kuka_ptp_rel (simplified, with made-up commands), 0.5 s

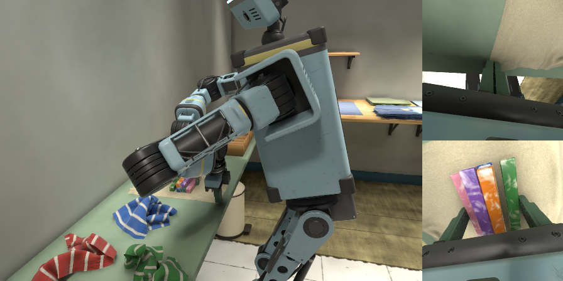R joints 94 13 -109 100 75 -71 2, 376 -6 20, 0 1 -100, 100 -1 0, 86. L joints 79 40 -108 139 46 -72 105, 214 100 21, 0 -21 -98, -1 -98 21, 1. Torso joints 485. Base. Camera -40 988 548, 28 -90 -32, -96 -28 -3

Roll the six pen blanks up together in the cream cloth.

R: PTP_REL {A1 0.00, A2 0.01, A3 0.00, A4 0.05, A5 -0.01, A6 -0.01, A7 0.03}
R: GRIP(74.3)
L: GRIP(0.1)
